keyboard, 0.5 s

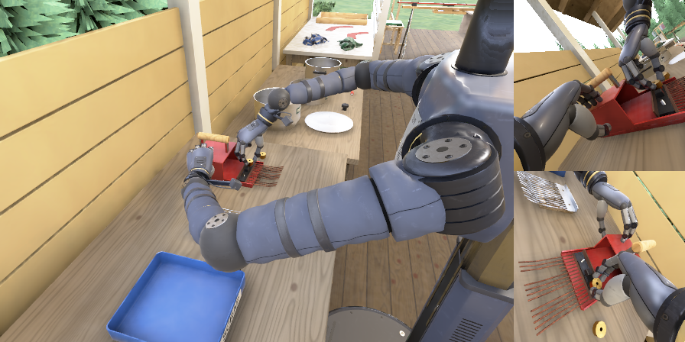R -25 586 908, -2 100 0, -92 -2 -39, 18, tips 16 30 124, 24 62 125, 6 63 125, -9 41 57, -21 40 52. L -154 561 840, -5 69 72, 3 72 -69, 48, tips 15 -15 124, 21 -78 126, 3 -78 125, -12 -79 122, -28 -81 109. Base. Camera 628, 0 57 82, 100 0 0

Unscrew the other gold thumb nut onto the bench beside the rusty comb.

R> r1 q45 x15 thumb -1 1 0 middle 0 -1 0 ring 0 1 -1 little 0 1 -1 L> x15
